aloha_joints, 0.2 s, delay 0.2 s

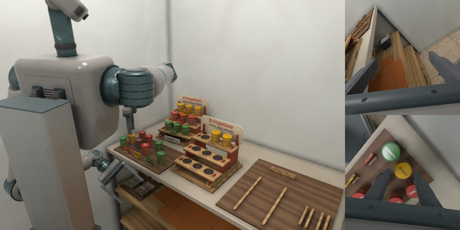R joints 85 -7 -115 71 -86 65 -29, 586 139 985, 0 0 -100, 96 29 0, 58. L joints -24 2 -16 112 -121 84 -123, 209 -78 869, -15 -89 -44, -78 38 -50, 128. Torso joints 917. Base. Camera -537 -611 1629, 85 35 -38, 37 -93 -2
[-0.420, 0.031, -0.283, 1.947, -2.112, 1.458, -2.152, 1.00, 1.487, -0.129, -2.008, 1.233, -1.508, 1.143, -0.500, 0.45, 0.917, 0.000, 0.000, 0.000]

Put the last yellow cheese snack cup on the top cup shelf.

[-0.420, 0.031, -0.284, 1.947, -2.112, 1.458, -2.152, 1.00, 1.431, -0.148, -2.029, 1.170, -1.529, 1.117, -0.519, 0.45, 0.917, 0.000, 0.000, 0.000]
